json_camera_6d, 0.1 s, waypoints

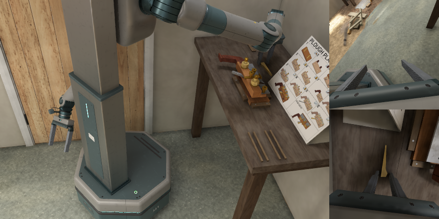R 530 -258 1826, -4 74 67, -99 8 -15, 38. L -593 208 1900, -21 98 6, -80 -21 57, 128. Base. Camera 1845, 3 -74 -67
{"right": {"position": [0.530, -0.258, 1.826], "rotation": [0.165, 0.666, -0.728, -0.986, 0.081, -0.149], "gripper": 0.038}, "left": {"position": [-0.593, 0.208, 1.900], "rotation": [-0.568, -0.066, -0.820, -0.797, -0.207, 0.568], "gripper": 0.128}, "base": [0.000, 0.000, 0.000]}

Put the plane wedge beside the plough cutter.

{"right": {"position": [0.530, -0.248, 1.835], "rotation": [0.165, 0.667, -0.727, -0.986, 0.083, -0.147], "gripper": 0.038}, "left": {"position": [-0.593, 0.208, 1.900], "rotation": [-0.567, -0.068, -0.821, -0.797, -0.207, 0.568], "gripper": 0.128}, "base": [0.000, 0.000, 0.000]}
